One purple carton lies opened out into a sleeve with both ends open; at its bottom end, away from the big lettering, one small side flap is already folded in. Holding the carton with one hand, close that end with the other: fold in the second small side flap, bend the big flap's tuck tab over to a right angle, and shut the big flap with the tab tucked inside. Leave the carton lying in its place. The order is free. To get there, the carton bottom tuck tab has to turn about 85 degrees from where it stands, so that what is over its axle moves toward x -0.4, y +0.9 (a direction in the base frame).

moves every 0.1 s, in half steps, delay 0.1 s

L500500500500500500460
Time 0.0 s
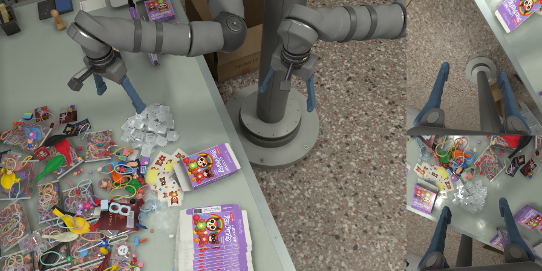C559 R425707402500600500414500551124e501669423 L540709398500600500414500550124e619658421

R521508483500508500500 L504486491500504508460
R554520459500518500500 L510466479501510522460
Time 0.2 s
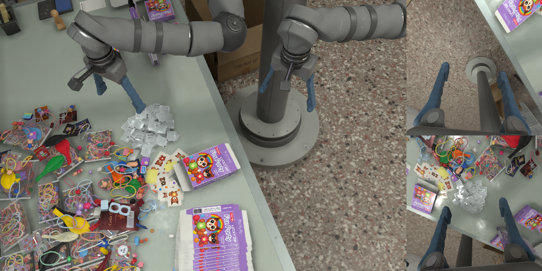C559 R425708401500600500414500551124e502669423 L540709398499600500414499551124e620658421

R586532436502528500500 L515448468502514534500
R602538426502534498500e555540525 L518440463503516540460
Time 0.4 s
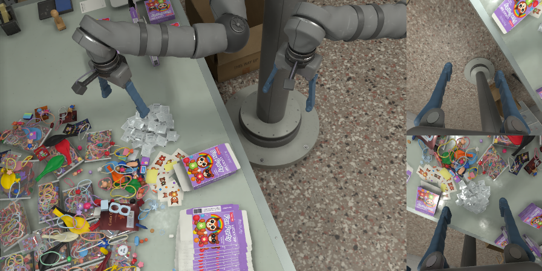C559 R430709398500600500417500556124e503670423 L541706396493600500416494553098e622658421

R606542423502536498500e552534523 L518436461503516542460
R606542423500536498500e545536525 L518434461503518542460
